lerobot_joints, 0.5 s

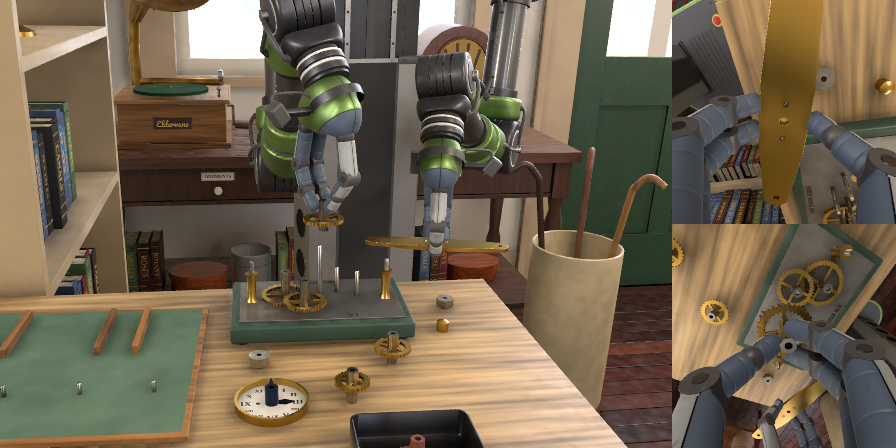R joints 13 9 134 20 -109 160, 462 -274 186, -5 -2 -100, -94 -34 5, 2, tips 0 -10 145, 12 9 147, -12 8 147. L joints -46 5 119 -12 -87 -165, 398 -79 88, -2 2 -100, 88 -47 -3, 32, tips 0 25 145, 12 -24 146, -12 -24 146. Torso joints 642. Base. Camera 1266 -558 441, -89 33 -32, 34 94 2
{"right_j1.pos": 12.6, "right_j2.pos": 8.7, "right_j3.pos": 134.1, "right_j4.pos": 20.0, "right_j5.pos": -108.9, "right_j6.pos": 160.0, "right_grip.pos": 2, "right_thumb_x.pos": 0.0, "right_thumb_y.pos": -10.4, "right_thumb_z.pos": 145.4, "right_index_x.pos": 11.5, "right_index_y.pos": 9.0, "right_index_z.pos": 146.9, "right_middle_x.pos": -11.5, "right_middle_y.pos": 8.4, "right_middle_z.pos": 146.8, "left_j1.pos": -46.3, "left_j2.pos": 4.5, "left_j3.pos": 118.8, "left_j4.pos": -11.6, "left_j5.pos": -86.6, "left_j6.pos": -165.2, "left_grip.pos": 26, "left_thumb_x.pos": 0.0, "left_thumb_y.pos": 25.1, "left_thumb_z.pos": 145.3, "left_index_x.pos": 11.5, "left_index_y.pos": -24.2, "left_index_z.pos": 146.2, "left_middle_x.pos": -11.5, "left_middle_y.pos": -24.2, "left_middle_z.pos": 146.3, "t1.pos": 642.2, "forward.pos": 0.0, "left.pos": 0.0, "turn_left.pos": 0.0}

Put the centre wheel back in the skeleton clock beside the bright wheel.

{"right_j1.pos": 12.8, "right_j2.pos": 0.0, "right_j3.pos": 139.0, "right_j4.pos": 20.0, "right_j5.pos": -105.3, "right_j6.pos": 158.9, "right_grip.pos": 0, "right_thumb_x.pos": 0.0, "right_thumb_y.pos": -5.2, "right_thumb_z.pos": 143.6, "right_index_x.pos": 11.5, "right_index_y.pos": 4.2, "right_index_z.pos": 145.1, "right_middle_x.pos": -11.5, "right_middle_y.pos": 3.8, "right_middle_z.pos": 145.0, "left_j1.pos": -46.2, "left_j2.pos": 4.6, "left_j3.pos": 118.8, "left_j4.pos": -11.5, "left_j5.pos": -86.7, "left_j6.pos": -165.2, "left_grip.pos": 14, "left_thumb_x.pos": 0.0, "left_thumb_y.pos": 6.4, "left_thumb_z.pos": 138.5, "left_index_x.pos": 11.5, "left_index_y.pos": -8.5, "left_index_z.pos": 141.4, "left_middle_x.pos": -11.5, "left_middle_y.pos": -8.9, "left_middle_z.pos": 141.9, "t1.pos": 642.4, "forward.pos": 0.1, "left.pos": 0.0, "turn_left.pos": 0.0}
